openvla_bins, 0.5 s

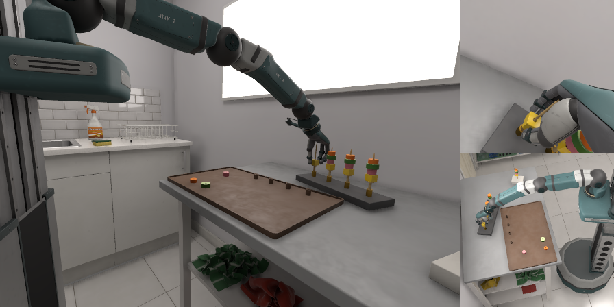R 348 29 885, -7 95 29, 95 -3 32, 30, tips 15 24 125, 24 69 126, 6 70 125. Base. Camera 257, 2 -99 -16

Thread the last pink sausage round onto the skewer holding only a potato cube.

129 81 120 128 128 128 77 128 128 127 128 128 128 128 128 128 128 128 128
